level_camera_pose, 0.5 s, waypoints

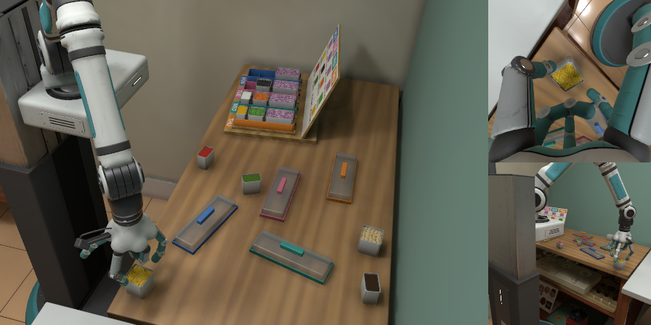R -218 872 700, 0 100 0, 43 0 90, 69, tips 0 -47 147, 110 -36 130, 24 33 147, -24 33 147, 20 7 94. Base. Camera 954, 1 64 77, 100 -2 0
R445718425500600500543500590069t500500500i500500500m500500500r500500500l500500500 B500500500

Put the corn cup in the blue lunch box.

R446727425500600500544500590069i502499498
